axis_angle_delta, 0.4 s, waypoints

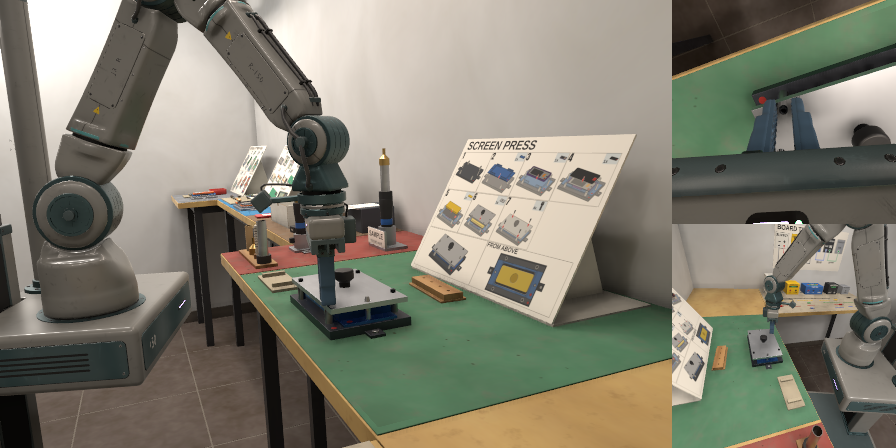R 446 -112 57, 0 1 -100, -6 100 1, 14. Base. Camera 430 -882 283, 4 99 -16, 100 -5 -6

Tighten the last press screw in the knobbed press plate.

position: 0.0 0.0 0.1; rotation: 0.00 -0.01 1.00 53.7
base: 0.0 0.0 0.0
